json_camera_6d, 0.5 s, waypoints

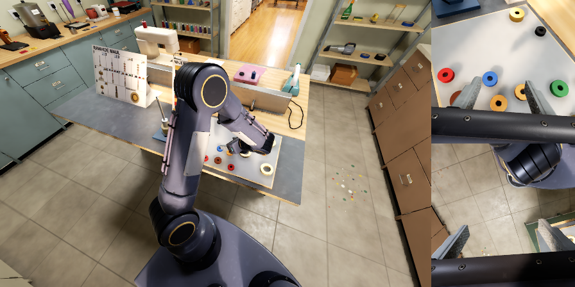R 348 240 195, 0 63 78, -82 -45 36, 110. L 63 -2 746, -45 1 89, 78 -49 39, 69. Camera 652, 0 -62 -78
{"right": {"position": [0.348, 0.240, 0.195], "rotation": [-0.574, 0.639, -0.513, -0.819, -0.447, 0.360], "gripper": 0.110}, "left": {"position": [0.063, -0.002, 0.746], "rotation": [-0.438, -0.874, -0.212, 0.780, -0.486, 0.394], "gripper": 0.069}}

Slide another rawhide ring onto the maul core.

{"right": {"position": [0.348, 0.241, 0.195], "rotation": [-0.574, 0.639, -0.512, -0.819, -0.447, 0.360], "gripper": 0.110}, "left": {"position": [0.157, 0.024, 0.728], "rotation": [-0.384, -0.906, -0.180, 0.838, -0.423, 0.345], "gripper": 0.069}}
